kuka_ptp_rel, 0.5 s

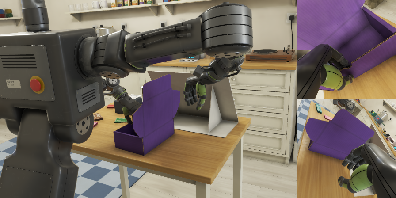R joints 57 112 -76 121 143 -44 -76, 303 -364 1021, 13 17 -98, 54 82 22, 26, tips 15 26 124, 21 67 126, 3 67 125, -12 68 121, -28 70 110. L joints 47 13 -56 74 79 -72 -61, 453 -44 850, 0 -7 -100, 22 97 -7, 7, tips 15 -35 124, 21 -57 126, 4 -56 125, -13 -57 122, -27 -58 110. Torso joints 473. Base. Camera -605 -605 1335, 87 40 -29, 39 -92 -8

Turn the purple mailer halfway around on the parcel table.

L: PTP_REL {A1 0.01, A2 -0.01, A3 0.01, A4 -0.05, A5 0.01, A6 -0.01, A7 -0.03}
L: GRIP(0.0)
L: SET_thumb({thumb_x 1.3, thumb_y -6.7, thumb_z -1.6})
L: SET_index({index_x 0.1, index_y 5.1, index_z -0.4})
L: SET_middle({middle_x -0.1, middle_y 2.7, middle_z -0.4})
L: SET_ring({ring_x 0.8, ring_y 4.6, ring_z -0.6})
L: SET_little({little_x -0.1, little_y 7.4, little_z 0.1})
